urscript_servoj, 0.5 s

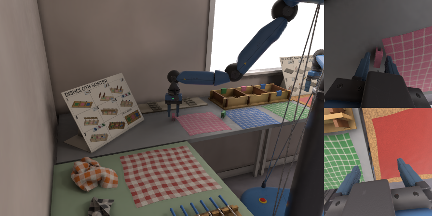R joints -8 7 106 0 -112 -22, 464 -164 112, 0 0 -100, 50 -86 0, 93. L joints 89 27 63 0 -90 -86, 89 730 37, 0 0 -100, 6 -100 0, 38. Torso joints 741. Base. Camera -1259 619 629, 92 12 -38, 13 -99 0
servoj([-0.1335, 0.1170, 1.8426, 0.0015, -1.9554, -0.3923]) # right
rq_move(4) # right
servoj([1.5537, 0.4699, 1.0977, -0.0015, -1.5695, -1.4942]) # left
rq_move(152) # left
set_torso([0.741])
set_base([0.000, 0.000, 0.0000])

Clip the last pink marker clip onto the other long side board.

servoj([1.5532, 0.4789, 1.0453, -0.0017, -1.5251, -1.5023]) # left
rq_move(255) # left
set_base([0.000, 0.000, 0.0002])
